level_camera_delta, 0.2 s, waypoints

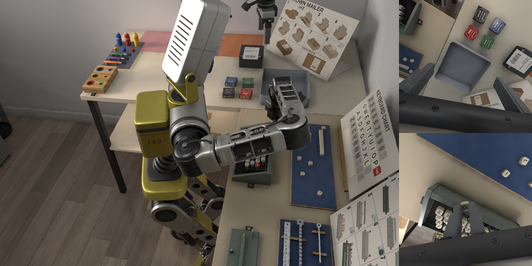R 236 956 1004, 1 100 0, 50 0 -87, 14. L 215 735 1344, 0 100 0, -8 0 100, 110. Base. Camera 1051, -5 69 72, 100 7 0

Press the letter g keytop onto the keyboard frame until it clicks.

R449501483500547501486 L500500500 B500500500
